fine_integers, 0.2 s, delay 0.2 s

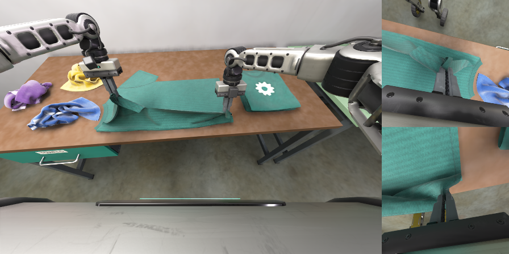R 484 -160 896, -29 -2 -96, 9 -100 0, 5. L 489 304 982, -29 -3 -96, -8 100 -1, 3. Base. Head 0 58. Camera 109 0 1339, 53 0 -85, 0 -100 0
48395,-16037,89600,30924,1406,-4666,495,48887,30424,98165,1180,-28399,276,346,0,0,0,-7,10111

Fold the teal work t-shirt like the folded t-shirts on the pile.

46100,-16424,89631,30940,1266,-4666,634,46838,30099,98158,1072,-28403,250,49,2021,3,88,-24,10099
